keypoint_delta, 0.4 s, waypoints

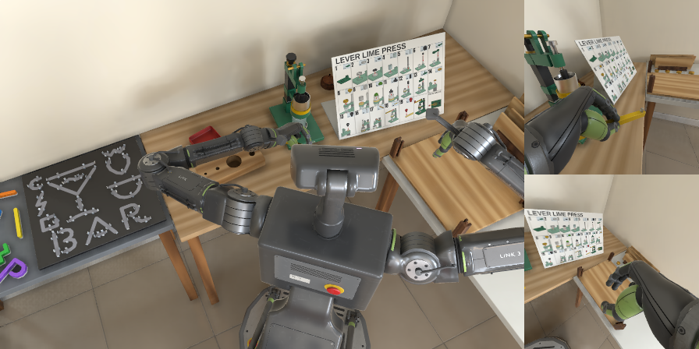R 439 947 712, -20 97 16, 61 -1 79, 30, tips 15 24 124, 24 70 125, 7 69 125, -10 41 66, -22 39 60. L 119 1185 903, 61 78 -12, -48 24 -85, 1, tips 14 -35 124, 22 -47 123, 6 -56 125, -10 -43 56, -22 -41 51. Base. Camera 1309, -2 83 56, 100 3 0

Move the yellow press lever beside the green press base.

R500500500503500504497500497t500499500i500500500m500500500r500500500l500500500 L505553499512497534503497528t496487495i500501500m499511494r500500500l500500500 B500500500
